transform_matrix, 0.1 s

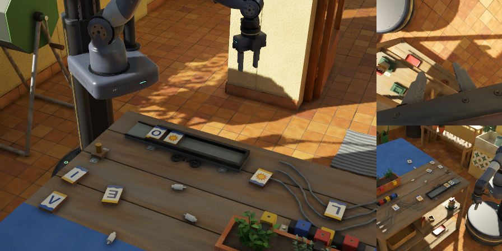R 483 355 120, 0 1 -100, 10 99 1, 51. Base. Camera 1759 -708 962, -70 45 -56, 53 85 0
matrix: -0.995 0.100 0.002 0.483 0.100 0.995 0.011 0.355 -0.001 0.011 -1.000 0.120; gripper: 0.051
base: 0.000 0.000 0.000

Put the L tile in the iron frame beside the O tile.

matrix: -0.995 0.100 0.001 0.484 0.100 0.995 0.010 0.355 0.000 0.010 -1.000 0.120
base: 0.021 0.055 -0.103
